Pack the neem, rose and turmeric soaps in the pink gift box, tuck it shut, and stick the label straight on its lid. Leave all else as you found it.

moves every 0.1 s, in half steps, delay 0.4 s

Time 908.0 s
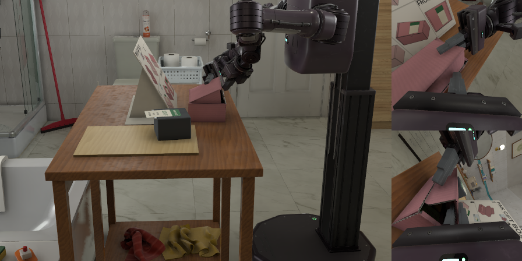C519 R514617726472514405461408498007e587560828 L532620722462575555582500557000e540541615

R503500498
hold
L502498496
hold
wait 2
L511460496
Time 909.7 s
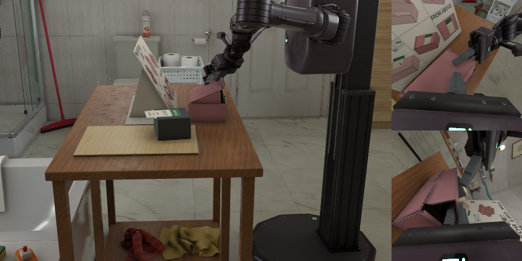C519 R515618726471515405462408497007e587560828 L522610719463575555582500557000e544535608

R501496502
R507490524
R515484549
R519482565
R519482565 L503504498
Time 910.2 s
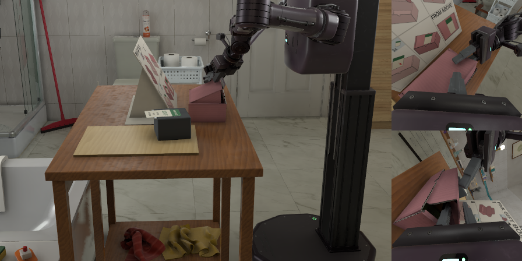C519 R515618726471515405461408497028e587560828 L522610719462575555582500557000e544536608

R512468553 L511520498
R504452539 L518538499
R502444531e524458498 L516544500
R502446527 L513544499
R503464517 L509536499
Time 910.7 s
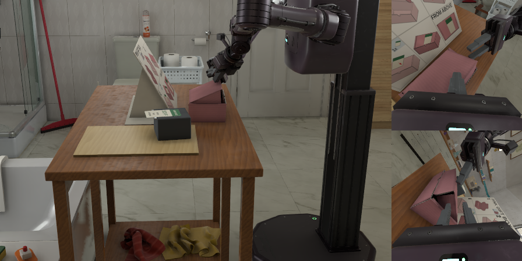C519 R519614741471515405461408497028e591548829 L522611719462574555582500557000e544536608

L506528499
L503518498
hold
hold
R483500519506514499497 L496468477
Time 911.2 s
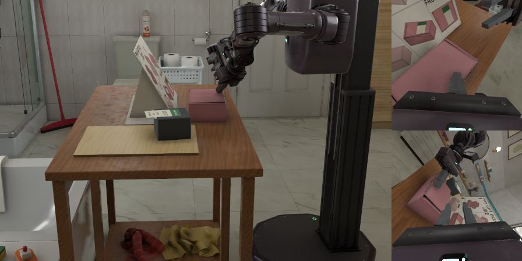C519 R519602748471515405462408497028e597536829 L525622719462574555582500557000e542543609

R462502538511528498500 L491438452
R457502546512532497500 L486430432e553456428
R459502545514534496500 L483436419e567464420
R458502547514534496500 L480440414e575476422
R458502547512534497500 L480444414e579486429
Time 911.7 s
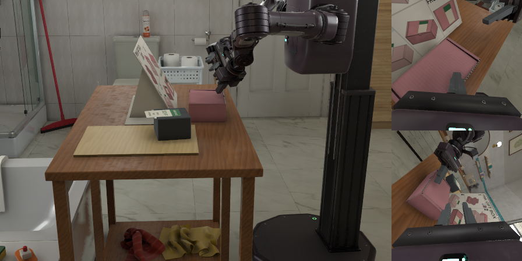C519 R516602751465518408461408498028e598535828 L524619716462575555582500557000e543543607

R456502548512534497500 L480446417e580490438
R457502550512534497500 L480452426e570494453
R459502549511536498500 L487470454
R459502549511536498500
R460502551512534497500
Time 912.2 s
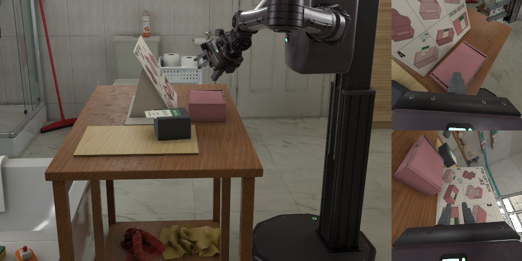C519 R504603764439529426457410500025e601529827 L519602693462575555582500557000e562535586

R461502553512534497500
R463502552512534500500
R462500550512534500500
R462500550511536498500
R462498550512536500500
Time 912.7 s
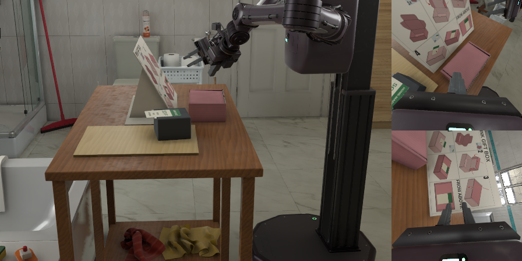C519 R492604779420538453456411504025e603528827 L516597686462575555582500557000e572534579

R463500552512534500500
R465500551510534501500
R465498551510536501500
R467498551512536500500
R466498550512534500500
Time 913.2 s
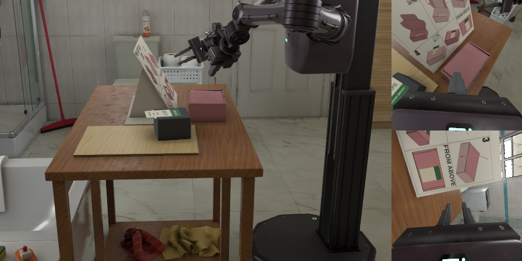C519 R481605794410541486457410509025e601531828 L516597686462575555582500557000e572534579

R469498546510532501500
R482498529505520501500
hold
hold
hold
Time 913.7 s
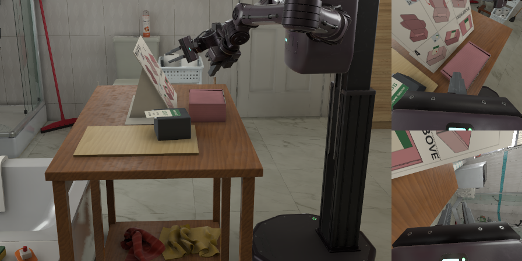C519 R470605808411541520462409514025e595541829 L516597686462575555582500557000e572534579

hold
hold
L501500497
R502496499 L501500497
hold
hold
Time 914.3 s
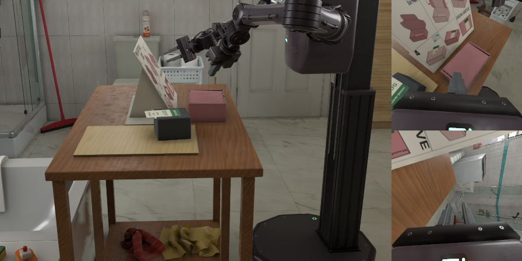C519 R469605811412540526463408515025e593545829 L516597686462575555582500557000e572534579

hold
B500501500
B500505499
B499511497
B499518496
B499524495
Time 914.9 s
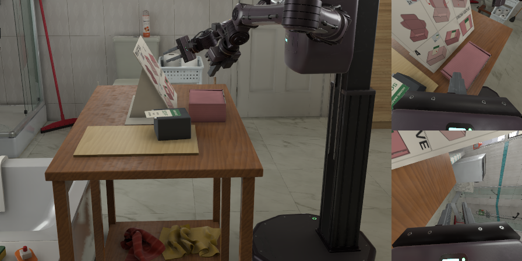C519 R469605811412540526463408515025e593545829 L516597685462575555582500557000e572534579

B499529494
B498534492
B498539491
B498544490
B498548490
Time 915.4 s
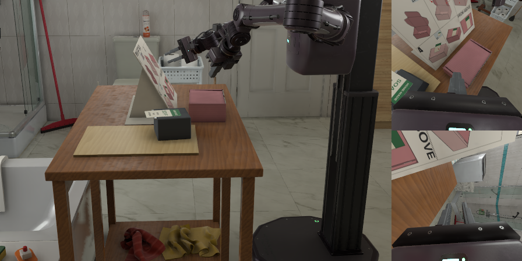C519 R471605805412540526463408515025e595545823 L517597680463575555583500556000e572534572

B498552488
B497556487
B497560487
B497564486
B497566485
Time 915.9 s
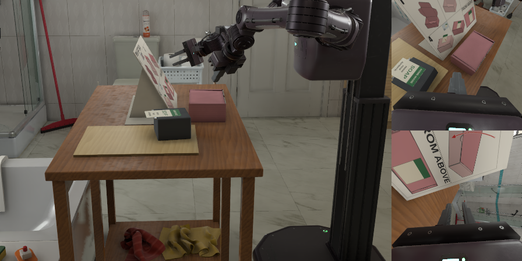C519 R478605788413540530463408516025e602545801 L519597661465575556585500553000e570534552

B497568485
B498570485
B498571484
R501498497 B497572483
B497573483
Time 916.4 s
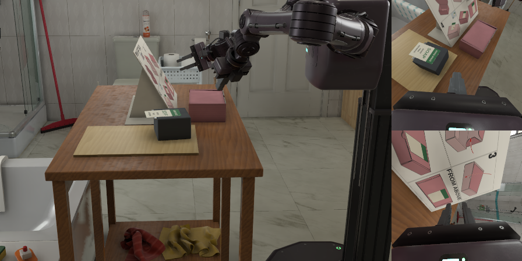C519 R487605762415540534464408518025e612545768 L521597633468575558588500548000e566534521

B497572484
B497571484
B497571484
B497569485
B497567485
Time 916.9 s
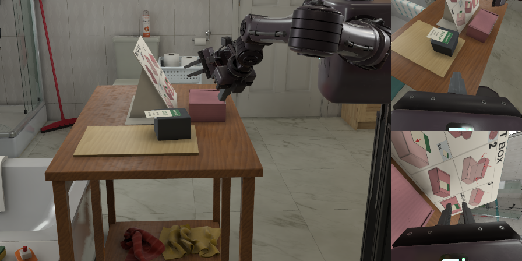C519 R495605731417540539466408520025e620545729 L521598600472575560591500543000e559534486

B497564485
B497562486
B498559487
B498554488
B498550489
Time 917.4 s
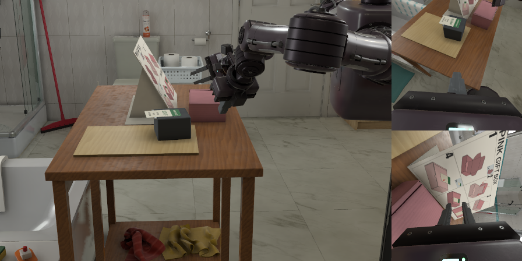C519 R501605700420540544467408522025e626545691 L519597567475575562593500537000e551534452

B498546490
B498541490
B498536492
B498531493
B499525494
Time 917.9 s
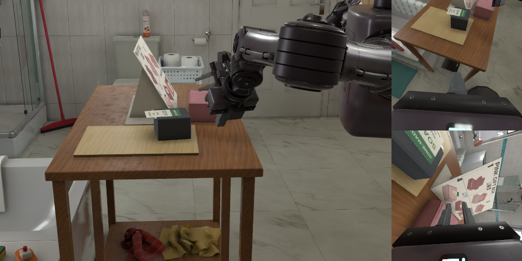C519 R505605674422540548468408524025e629545659 L516598541478575563595500532000e542534424

B499520495
B499514497
B499508499
hold
hold
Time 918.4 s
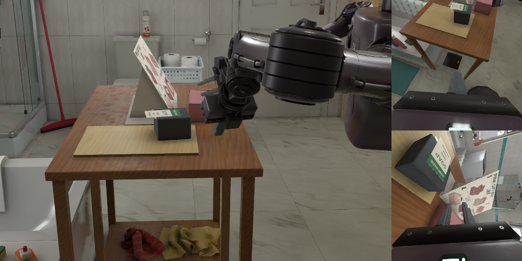C519 R507605659424540551469408525025e631545640 L514597525480574564596500529000e536534408

hold
hold
hold
hold
hold
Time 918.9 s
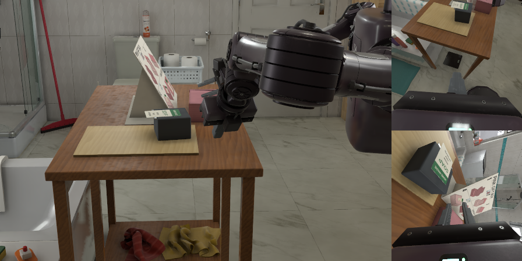C519 R507605655424540551469408525025e631545636 L514597522481575564596500529000e535534404

hold
Re501514502
hold
hold
Re503512501 Le498498501
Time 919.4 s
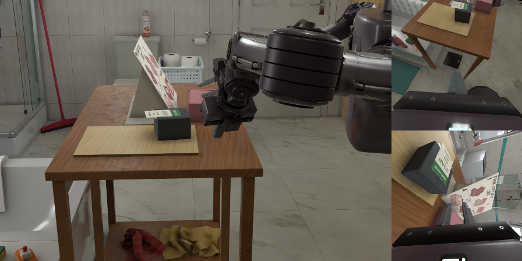C519 R507605656424540551469408525025e631545636 L514597522481575564596500529000e535534404

hold
hold
Re500512500 Le498498501
hold
R500494496
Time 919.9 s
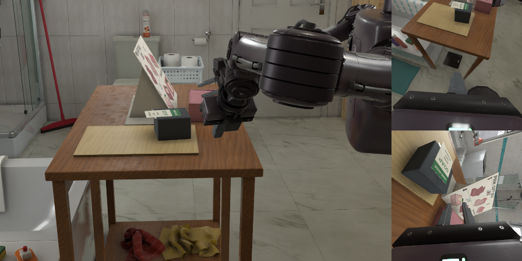C519 R507605656424540551469408525025e632547636 L514597522481575564596500529000e535534404

R485498470503510501500
R461492437506522503500
R447492420512532505500e384548511
R442496416513536506500
R440496417514536508500
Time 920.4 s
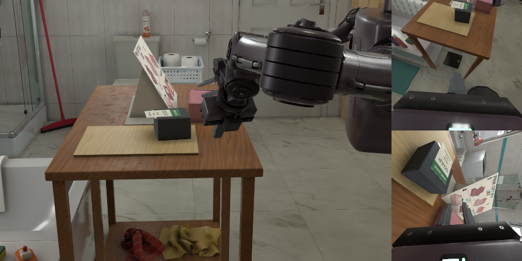C519 R507605656424540551469408525025e633548636 L514598522481575564596500529000e535534404

R444510419513536506500
R438512425513536506500
R434518430516536507500
R430530443516536507500
R429540460514534508500
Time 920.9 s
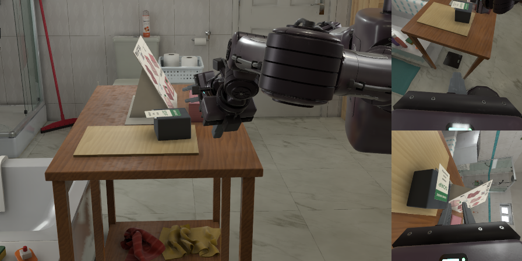C519 R493605636440531574480405523025e602561636 L513598522481575564596500529000e535534404

R441546490513528506500
R454544524511524507500
R469538539508520507500
R486522524504510502500
R498506508
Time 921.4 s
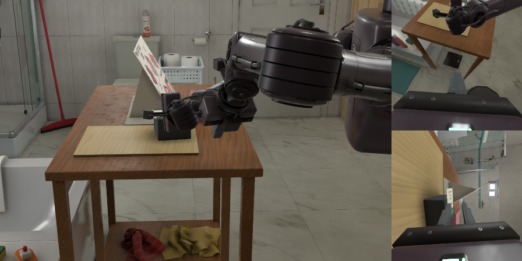C519 R473612620467516593493401515025e565573614 L514598522481575564596500529000e535534404

hold
R504500502500500500500
hold
hold
hold
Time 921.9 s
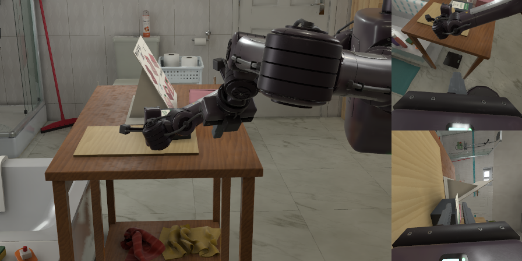C519 R466620625481508598498400508025e555578599 L514598522481575564596500529000e535534404

hold
R504496502
R505496504
hold
hold
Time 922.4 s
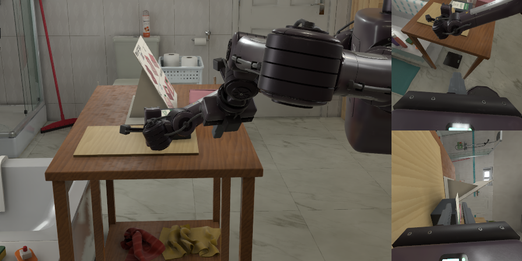C519 R466620625481508598498400508025e555578599 L514598522481575564596500529000e535534404

hold
R498500520
R493502541
R494502545
R496502537
R499500522
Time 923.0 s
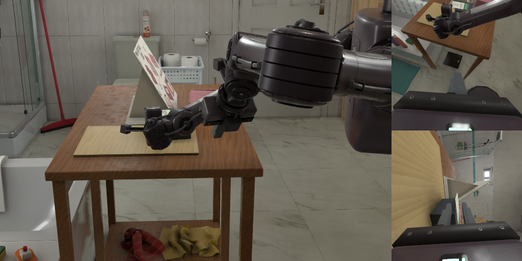C519 R466620626481508598498400508025e555578599 L514598522481575564596500529000e535534404

R501498506
hold
R503496498500500500475
hold
R503498501
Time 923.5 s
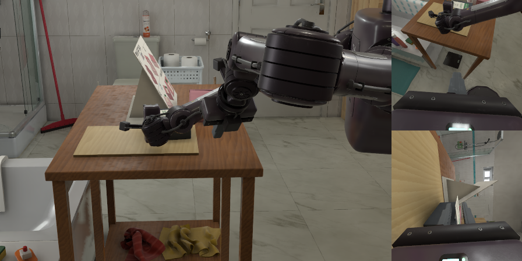C519 R464621636481508598498400508025e555578599 L514598522481575564596500529000e535534404

hold
hold
hold
R502494499
R501476497
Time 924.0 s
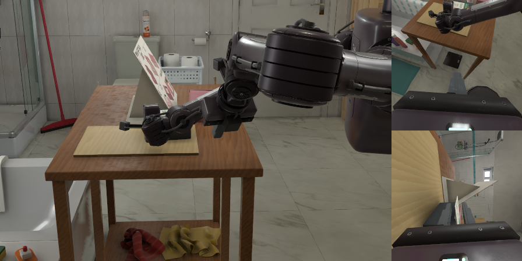C519 R464621636481508598498400508025e555578599 L514597522481575564596500529000e535534404

R498454497
R494440497
R495440499500498500500
R494448494500484500500
R496460489500470500500
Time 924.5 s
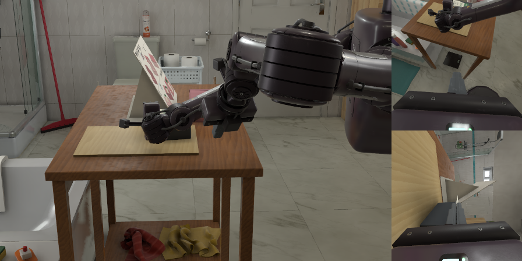C519 R464618635481508598498400508000e555577600 L514597522481575564596500529000e535534404

R499466487500464500500
R500470484500462500500
R502472483499462498500
R503472482497462499500
R504472479498462501500
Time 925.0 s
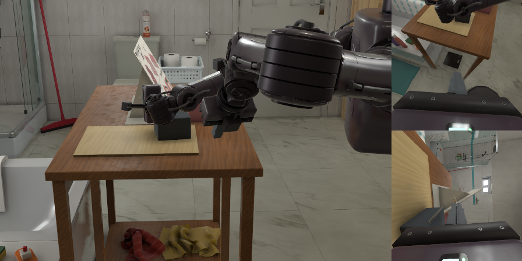C519 R461604633466509594497400508000e559569610 L514598522481575564596500529000e535534404

R508472477500462500500
R510474478499462498500e535432524
R512476477499464498500e532436519
R516480475500464500500e536452518
R518484476499462498500e547474521
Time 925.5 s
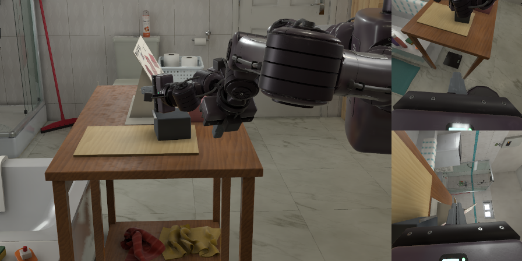C519 R462597628435510575494400508000e570556623 L514598522481575564596500529000e535534404

R520484475499462498500e554494526
R522484474500462500500e557510527
R523488473500462500500e564526527
R523492473500462500500e564528523
R526494473500462500500e564528519
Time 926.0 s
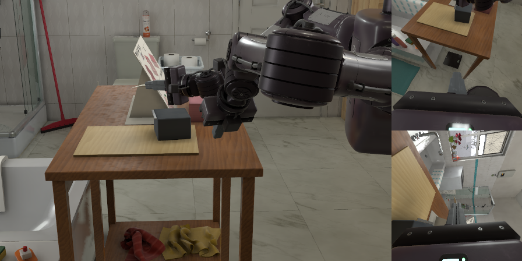C519 R465592621413512548489401506000e582541630 L514598522481575564596500529000e535534404

R528496472500462500500e562530515
R529500474500462500500e554526510
R531502473502460499500e549518504
R531502473501460497500
R532506475499462498500
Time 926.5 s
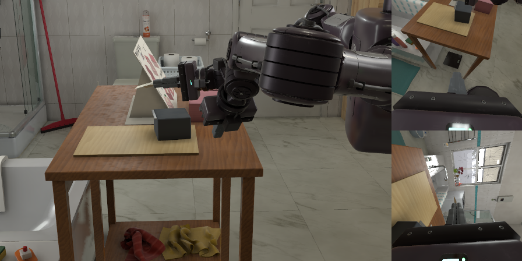C519 R472589614402512514488401502000e601546637 L514597522481575564596500529000e535534404

R530506476500462500500
R532510475502462499500
R532508475501462497500
R534508476499462498500
R534508476500462500500
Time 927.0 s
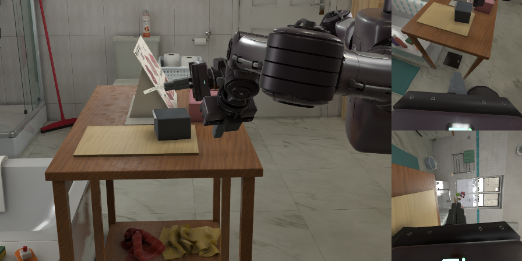C519 R480590607403513478487401497000e614551638 L514597522481575564596500529000e535534404

R534510476502462499500
R532510475502460499500
R534510476502460499500
R535510477502462499500
R535508477500462500500
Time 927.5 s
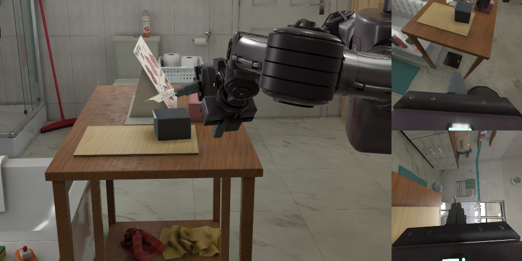C519 R489594601418515445488401492000e618551638 L514597522481575564596500529000e535534404

R537508476500462500500
R537510476502462499500
R538510478502462499500
R536508479502462499500
R536508479502462499500
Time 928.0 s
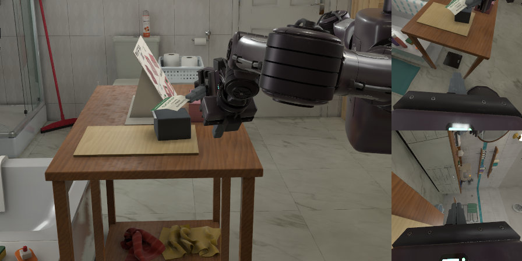C519 R498597595443515419492401487000e613551638 L514597522481575564596500529000e535534404

R539508480502462499500
R541510479502464499500
R539508480500468500500
R524504486500480500500
R510500494
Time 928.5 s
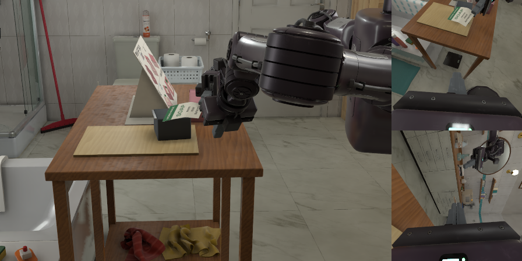C519 R507600590475517405496401483000e603550637 L514598522481575564596500529000e535534404

hold
hold
hold
hold
R500498496
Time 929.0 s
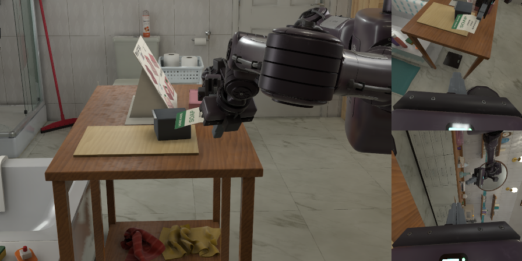C519 R514602586494517402499402483000e597549636 L514598522481575564596500529000e535534404

R499498494
hold
hold
R503498498
hold
B500498500
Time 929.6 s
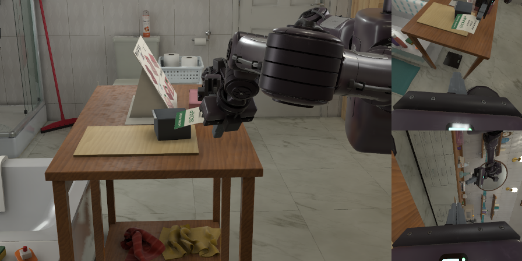C519 R513601586494517402499402483000e597549636 L514597522481575564596500529000e535534404

B501494500
B501487501
B502479501
B503472501
B503467502
B503461502
B504456503
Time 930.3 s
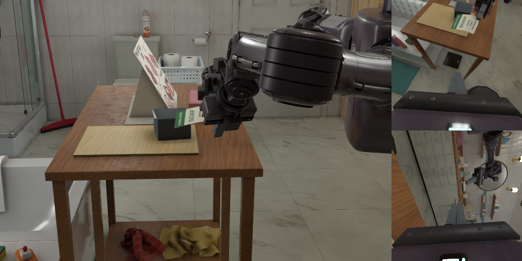C519 R514601588494518402499402482000e597549638 L514597524481574564596500529000e536534407

B505451503
B505446503
B506442503
B506440503
B506438503
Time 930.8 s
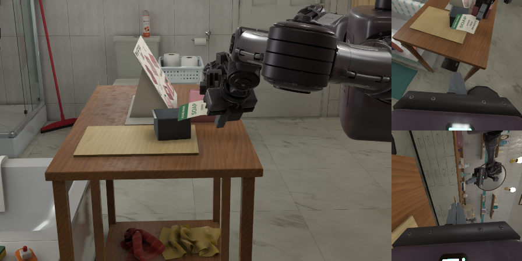C519 R516601607495517402499402483000e598549658 L516597543480575564595500530000e539534425

B506436503
B506435504
B506435504
B507436504
B506438503
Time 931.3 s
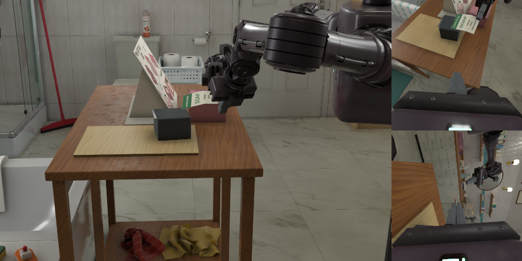C519 R518602638496517402499402483000e600549690 L520598574479575563595500531000e544534456

B506440503
B506444503
B505447503
B504451503
B504456502
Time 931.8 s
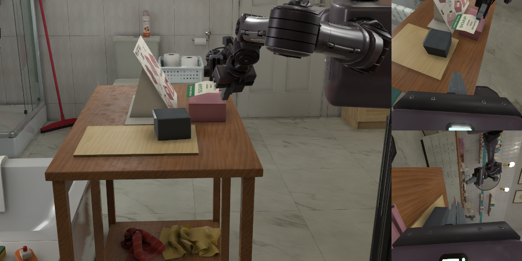C519 R521602672497517402499401483000e602549725 L523598609478575563595500532000e549534491

B504461502
B503467502
B503473502
B502480501
B501487501
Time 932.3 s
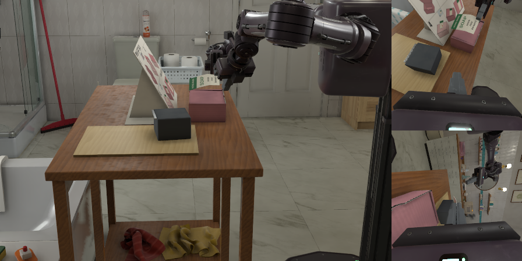C519 R523602700498517402500401483000e603548753 L526597636478575563594500533000e553534518

B500494500
hold
hold
hold
hold
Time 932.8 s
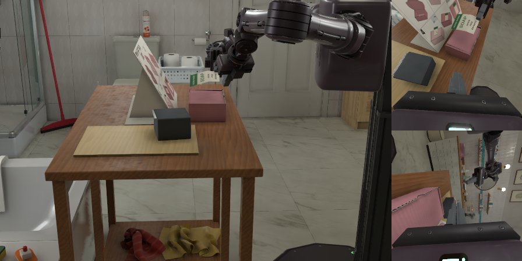C519 R523602713499517401500401483000e604548766 L527598649477575562594500534000e554534531

hold
hold
hold
R505526513494500501500 L488508535500494500500
R509554527488500500500 L472516572500490500500
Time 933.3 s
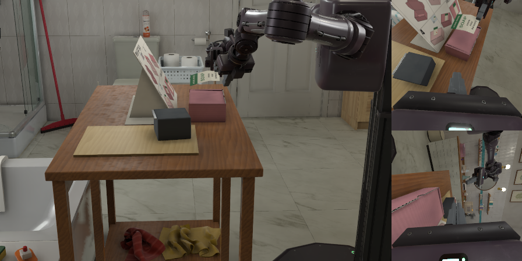C519 R523601713499517402500402483000e604549767 L527597649477575563594500534000e554534532

R509566527490502499500 L465520592500488500500
R506560515 L466520593500486500500
R506550503498500501500 L469518590500486500500e449496608
R504540495 L468518588501486502500e459500609
R502522496 L466518589501486502500e468506609
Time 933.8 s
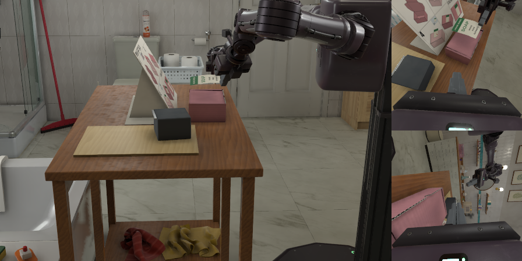C519 R524607716499513401500401487000e603554766 L524599657475575562593500537000e547533541

L466518589501486502500
L468518588501486502500
L472516579503488501500
L483508547503492501500
L494500510
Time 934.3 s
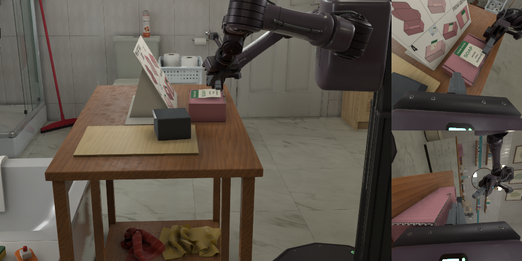C519 R525620718499510401500401490000e600563764 L514605683468575558587500549000e534533570

hold
hold
hold
hold
hold
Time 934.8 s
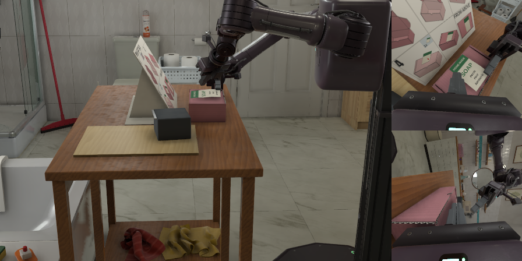C519 R525620718498511401500401489000e600562764 L508609700463574555583500556000e532536588

R502498499
hold
hold
hold
R502496496 L495512531
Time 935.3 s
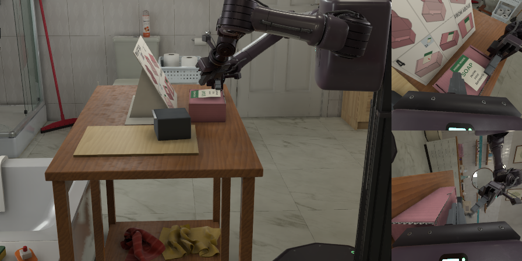C519 R525620718498511401500401489000e600562764 L508609700462574556583500556000e532536588

R502494496 L487528561
L486546564
L488552551
L494546526
R502496496500500500513 L500534504
